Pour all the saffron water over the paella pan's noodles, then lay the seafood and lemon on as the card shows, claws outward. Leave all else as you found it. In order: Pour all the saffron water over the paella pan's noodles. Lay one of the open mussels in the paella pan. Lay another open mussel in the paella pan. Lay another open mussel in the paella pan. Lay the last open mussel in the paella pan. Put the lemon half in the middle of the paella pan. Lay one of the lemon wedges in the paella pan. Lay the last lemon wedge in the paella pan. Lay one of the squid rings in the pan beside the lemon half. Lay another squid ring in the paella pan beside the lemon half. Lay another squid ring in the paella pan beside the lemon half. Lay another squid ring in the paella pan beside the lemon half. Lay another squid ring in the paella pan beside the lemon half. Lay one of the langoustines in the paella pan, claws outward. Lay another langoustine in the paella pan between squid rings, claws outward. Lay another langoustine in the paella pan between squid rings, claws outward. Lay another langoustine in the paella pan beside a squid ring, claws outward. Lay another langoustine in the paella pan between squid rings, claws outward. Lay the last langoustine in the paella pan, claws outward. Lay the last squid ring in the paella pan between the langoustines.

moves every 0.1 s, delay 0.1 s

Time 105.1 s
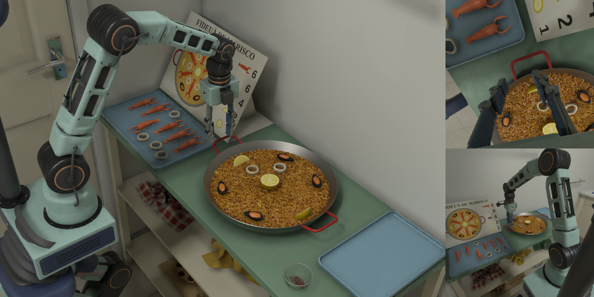C538 R493758595500600500586500551051e436646540

R451500520
R450500520500502501500
R450500521500503501500
R450502520500503501500
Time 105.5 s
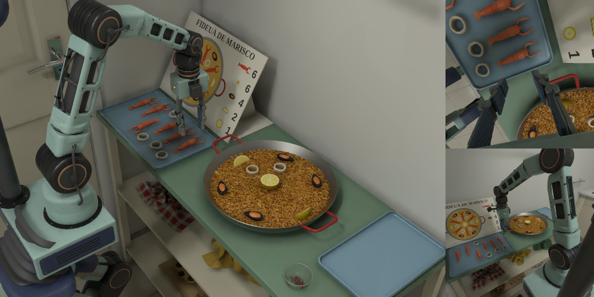C538 R474757603500600500587500549051e430644540

R451503519500503501500
R451505520
R451507520500502500500
R457511518501502500500
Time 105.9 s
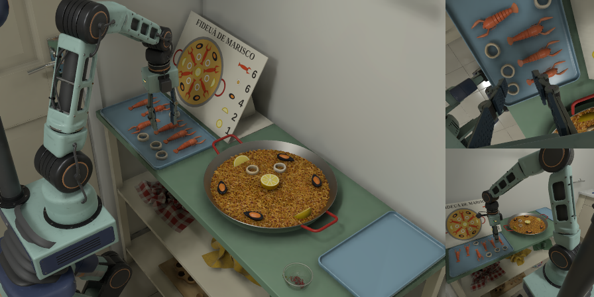C538 R450759612500600500589500545051e422642543

R466515514501502501500
R477517509
R488515505
R496510502
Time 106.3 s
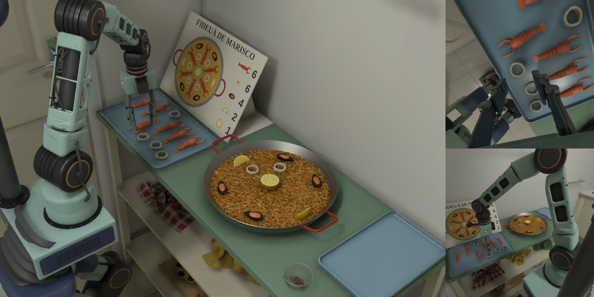C538 R437766618500600500591500543051e422644548

hold
hold
hold
R501505501
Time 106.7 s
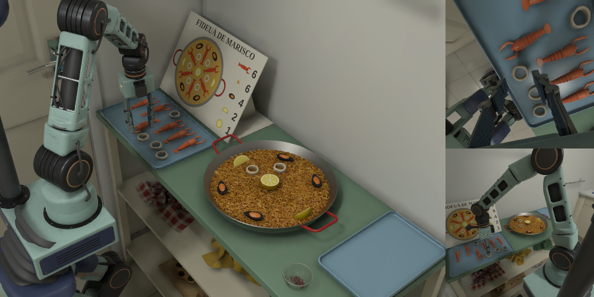C538 R436767618500600500590500543051e422644548

R501512502
R501519501
R500522500
R500519500
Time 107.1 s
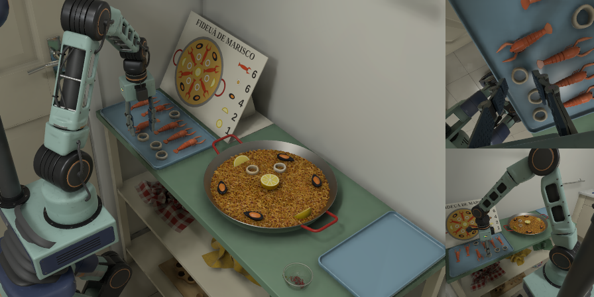C538 R437772618500600500590500543051e424646551

R500513501
R500506500
hold
hold
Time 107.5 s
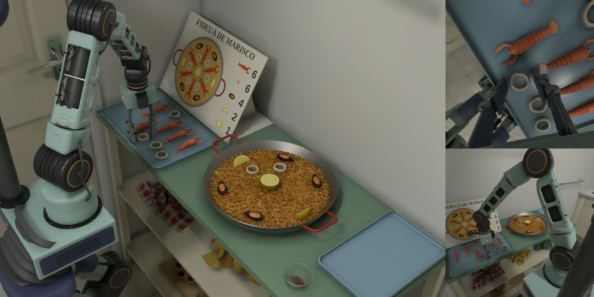C538 R437778618500600500590500543051e426647555

R500502499500500500479
hold
hold
hold
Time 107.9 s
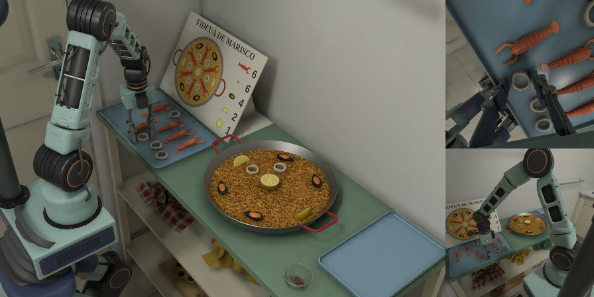C538 R436778618499600500590500543038e426647555

R502502500
hold
R502498500500500499492
R502492500
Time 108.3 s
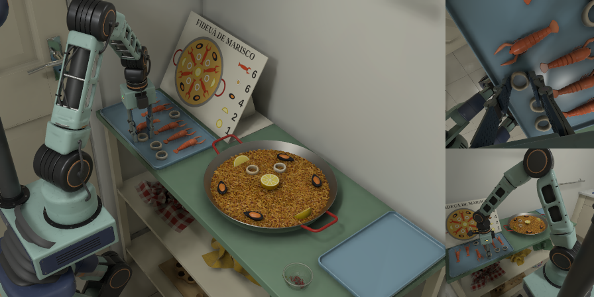C538 R437778618500600500590500543037e426647554

R501482498
R504472496
R512468489
R523468480
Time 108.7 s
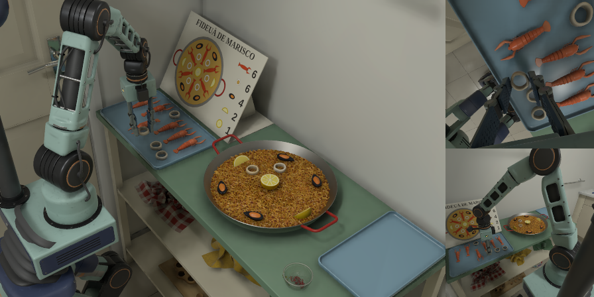C538 R438769617500600501590499543036e423645550

R532474471
R536482467
R538489465
R539494465
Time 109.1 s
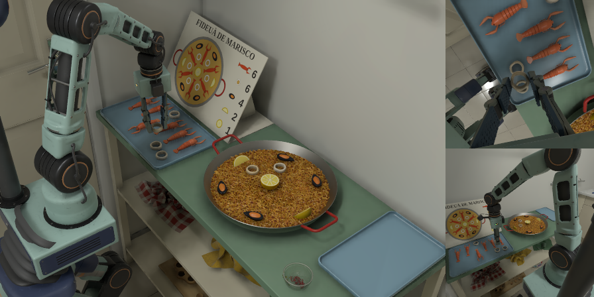C538 R454758603500600501590500543036e420640536

R540497465
R540499464
R539500464
R538500465
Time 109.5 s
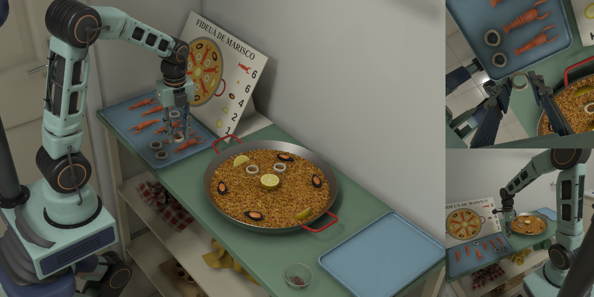C538 R472757587499600501590500543036e422640532

R540500465
R540500464
R540500464
R539500464499500499500
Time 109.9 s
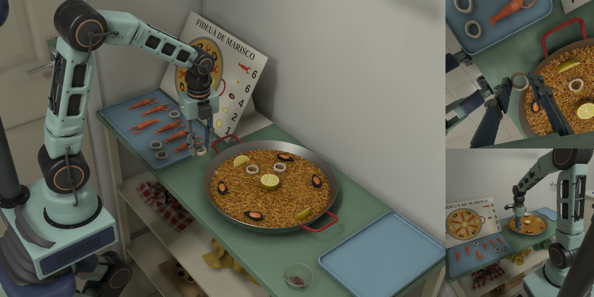C538 R489757572499600501590500543036e427641530

R540500465
R539501465
R540502464
R539503464
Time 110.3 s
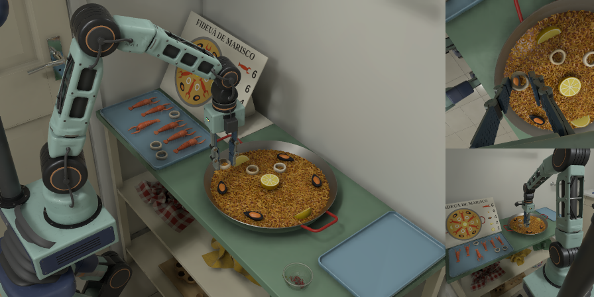C538 R507758557499600501590500543036e436643528

R538506466
R537510467
R533515471
R526520476
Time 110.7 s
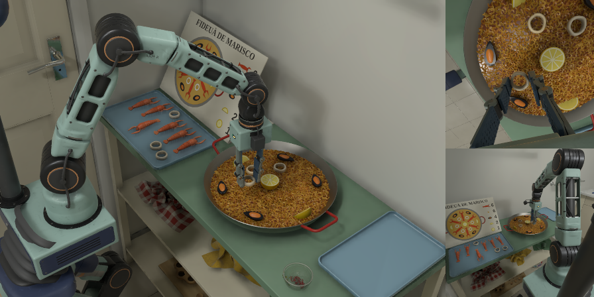C538 R521761544499600500590501543036e445647527

R517523485
R508523493
R502519498
R500515500
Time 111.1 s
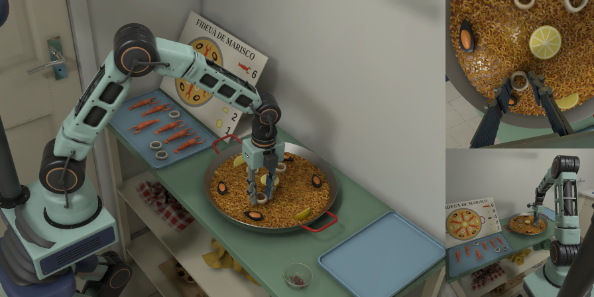C538 R527771538500600500590500543036e454652525

R500509501
hold
hold
hold
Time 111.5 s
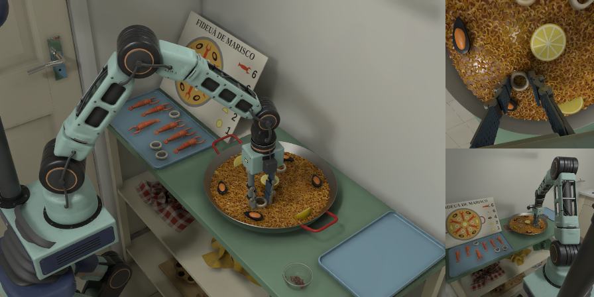C538 R527774538500600500590500543036e456653526

hold
hold
hold
hold
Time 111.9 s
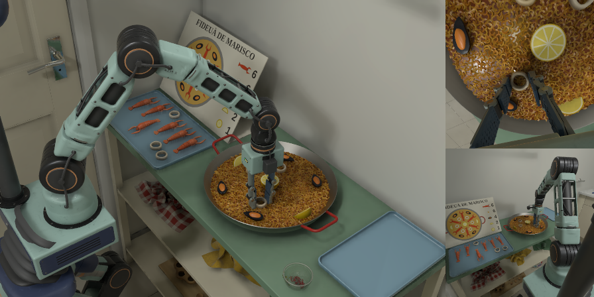C538 R527774539500600500590500543036e456653526

R500501500500500500517
hold
hold
hold
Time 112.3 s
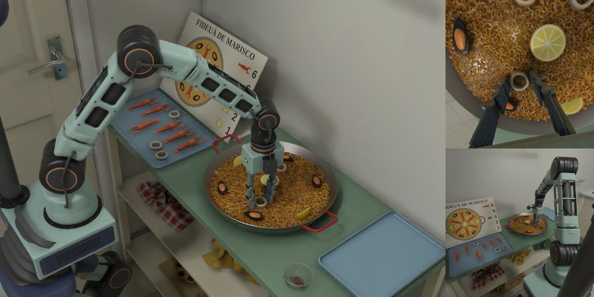C538 R527774539500600500590500543048e456653526

hold
hold
R500497500
R500491500
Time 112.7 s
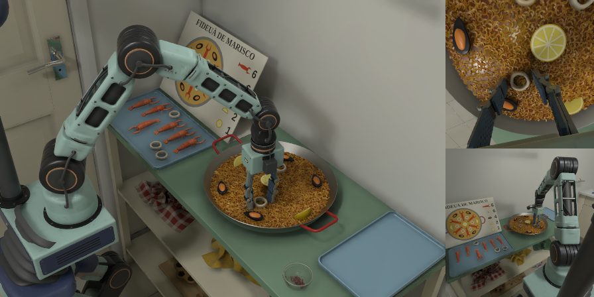C538 R527774539500600500590500543053e456653526

R498482502
R492473506
R482471514500501500500
R471476523500503500500
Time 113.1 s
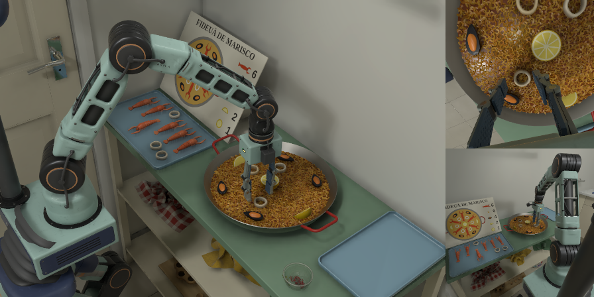C538 R523763541500600500591499542053e448649526

R463483529500504501500
R459488532500504501500
R458494532500504501500
R458497532500504501500
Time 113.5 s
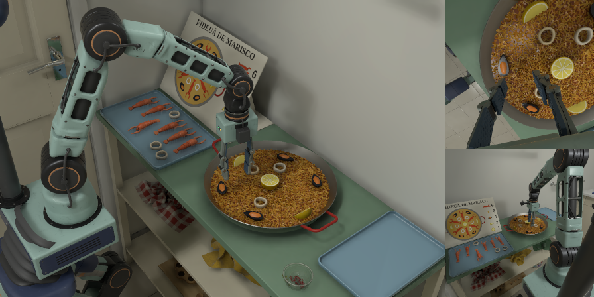C538 R508758553501600500593499537053e438644527

R458499532500505501500
R458500533500505500500
R458500533500504500500
R458500533501504501500
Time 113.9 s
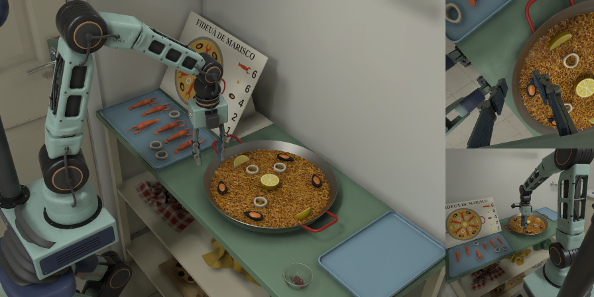C538 R490758567501600500595499531053e426640529

R457501534501504501500
R458502533500504501500
R458504533500505501500
R459507531501505501500
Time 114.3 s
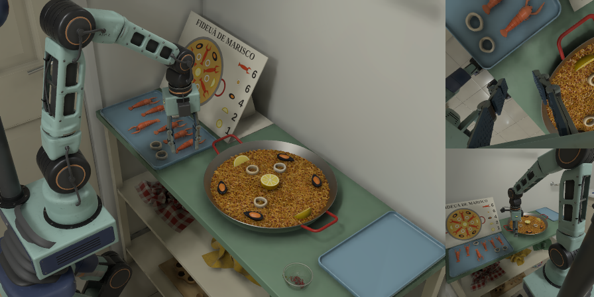C538 R469758583501600499597499523053e418639530

R463511529501504501500
R468515525
R477517518500501501500
R488515510501501501500
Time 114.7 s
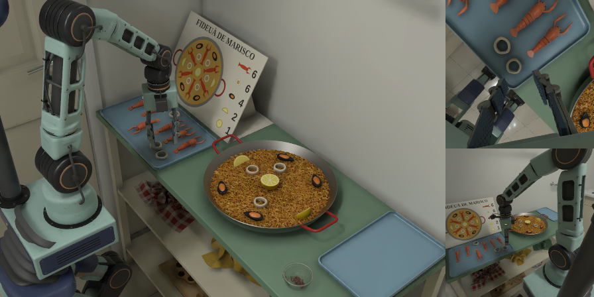C538 R456763593501600499598499520053e418639533

R496511504
R499505501
hold
hold
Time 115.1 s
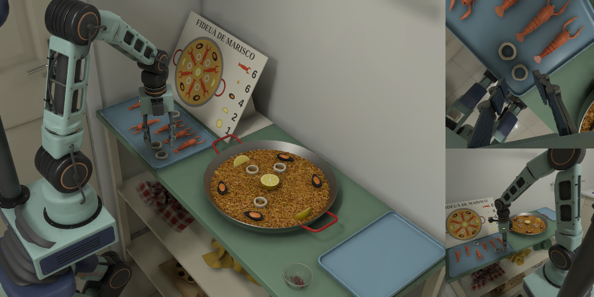C538 R453767594500600500598500519053e420640536

hold
R501506501
R501512502
R500519502
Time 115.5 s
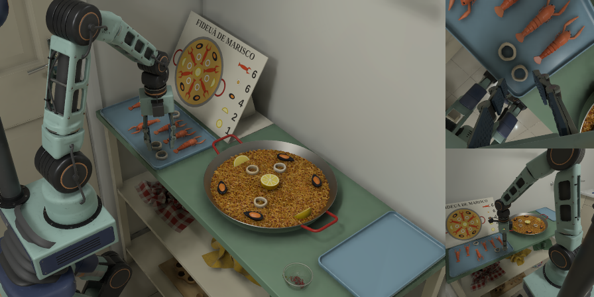C538 R454770595500600500598500519053e422641537

R500522501
R500520500
R500513500
R500506500
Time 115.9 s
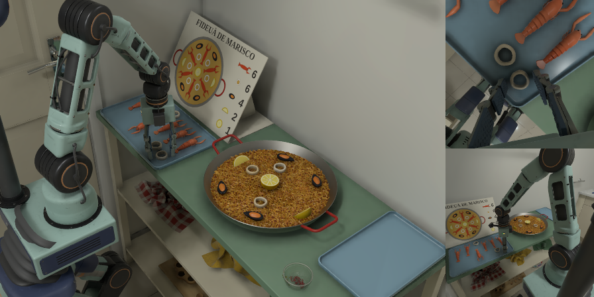C538 R454777595500600500598500519053e426643541

hold
hold
R500502500500500500476
hold
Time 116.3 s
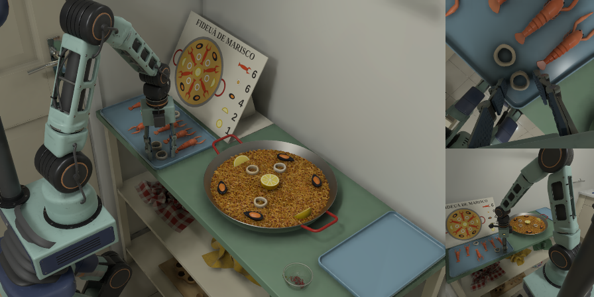C538 R454778595499600500598501519052e426643542

hold
hold
hold
hold
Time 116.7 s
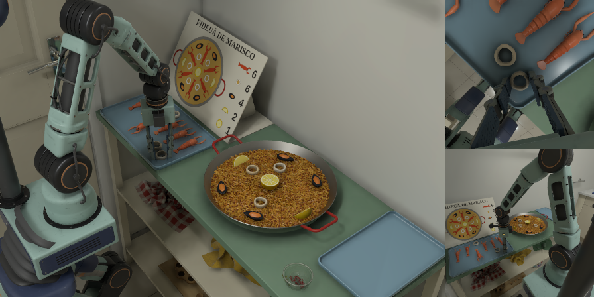C538 R453778595500600500598501519037e426643542

R501499500500500499492
R501493500
R502483498
R504472496
